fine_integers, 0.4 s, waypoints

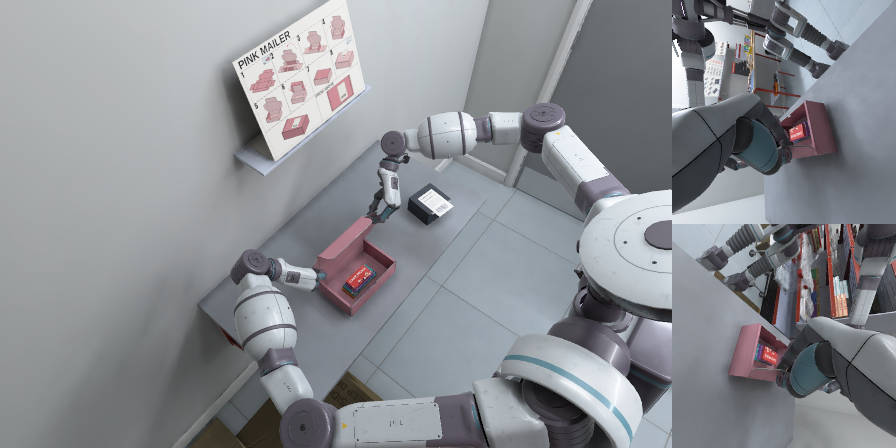R 702 -116 1038, 31 55 -78, -89 46 -3, 0, tips 22 48 152, 29 65 153, 6 70 154. L 711 187 1031, 26 -57 -78, 92 40 2, 0, tips 22 -48 151, 29 -65 152, 6 -70 154. Base. Camera 167 591 2212, 42 -41 -81, -75 -66 -5
70237,-11647,103780,-13094,21417,4327,0,2183,4791,15164,2890,6484,15297,624,7009,15362,71144,18689,103131,13904,21087,-4698,0,2232,-4785,15108,2931,-6490,15193,623,-7004,15384,0,0,0

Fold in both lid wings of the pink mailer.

70146,-11621,103885,-13057,21425,4316,9,2392,7100,14259,2905,5092,14694,641,6144,14946,71047,18708,103243,13838,21106,-4689,0,2424,-6827,14298,2911,-5287,14689,685,-5959,14955,9,-2,2
